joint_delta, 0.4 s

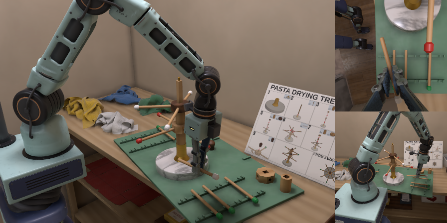R joints 48 32 10 106 0 48 -139, 388 -272 150, -2 13 -99, 99 16 0, 8. Torso joints 397. Base. Camera -174 -966 700, 51 77 -38, 82 -57 -5

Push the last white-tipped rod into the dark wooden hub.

R440492556373462651442492 B500500500
